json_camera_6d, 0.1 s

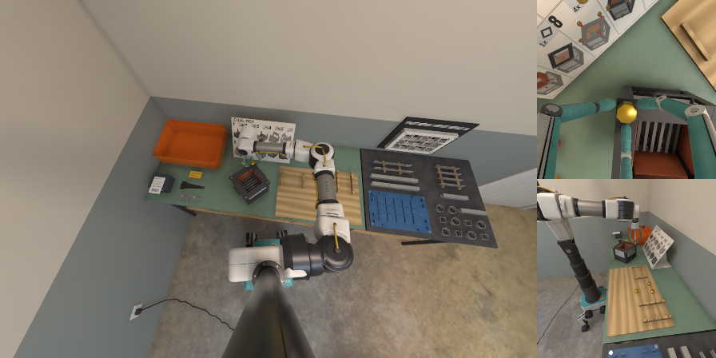R -102 -104 1150, 0 39 92, 20 90 -38, 37, tips 0 -25 199, 22 12 200, -22 12 200. Base. Camera 1974, 0 -39 -92
{"arm": {"position": [-0.102, -0.104, 1.150], "rotation": [0.979, -0.189, 0.078, 0.205, 0.902, -0.380], "gripper": 0.037, "thumb": [0.000, -0.025, 0.199], "index": [0.022, 0.012, 0.200], "middle": [-0.022, 0.012, 0.200]}, "base": [0.000, 0.000, 0.000]}

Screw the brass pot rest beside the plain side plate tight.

{"arm": {"position": [-0.103, -0.104, 1.150], "rotation": [0.618, -0.724, 0.304, 0.786, 0.569, -0.242], "gripper": 0.029, "thumb": [0.000, -0.021, 0.200], "index": [0.017, 0.009, 0.200], "middle": [-0.017, 0.010, 0.200]}, "base": [0.000, 0.000, 0.000]}
